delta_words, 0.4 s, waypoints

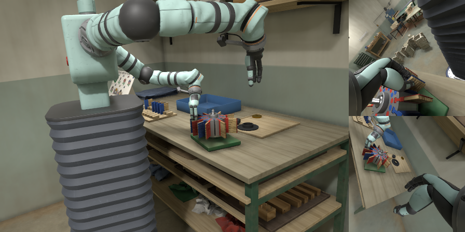R 229 133 813, 0 100 1, 48 0 88, 52, tips 13 7 105, 17 72 105, 4 72 105. L 59 350 1189, -4 100 -2, 2 2 100, 2, tips 13 -31 104, 18 -46 105, 3 -47 105. Base. Camera 1286, -2 27 96, 100 8 0

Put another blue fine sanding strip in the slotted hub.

R right 0 tipaway 0 open 1t500500500i500500500 L right 1 up 9 away 2 tipaway 0 open 2t500502500i500498500m500498500 B500500500
